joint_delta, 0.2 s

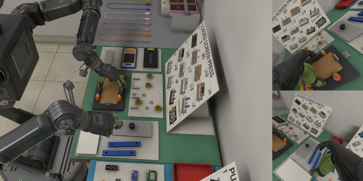R joints 92 77 -74 107 -81 66 -153, 467 -298 153, -7 33 -94, 98 20 0, 76, tips 15 2 124, 24 92 126, 6 92 126, -10 40 66, -21 39 59. L joints 104 18 -107 114 60 -77 103, 451 -6 29, 0 -2 -100, -100 1 0, 76, tips 15 -1 125, 24 -92 126, 6 -92 125, -10 -40 66, -21 -39 59. Torso joints 298. Base. Camera 607 -860 934, -3 69 -73, 100 6 1

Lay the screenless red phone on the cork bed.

R500500500500500500500501t500500500i500500500m500500500r500500500l500500500 L506502506500508497494501t500500500i500500500m500501500r500500500l500500500 B500500500
